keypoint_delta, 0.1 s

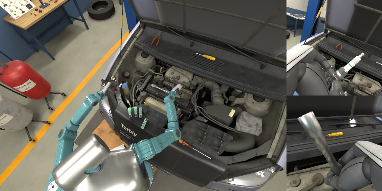R 227 1065 694, -4 56 83, 91 -32 26, 0, tips 16 41 124, 17 51 125, 6 45 63. L -225 838 524, 87 46 14, 13 6 -99, 2, tips 18 -34 106, 19 -57 108, 7 -45 63. Base. Camera 2006, -6 88 48, 100 7 0

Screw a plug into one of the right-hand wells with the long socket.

R529492544501517486502520486t500504499i500495499m500500501 L500500500500500504501501495t501494497i501505498m500500500 B500500500
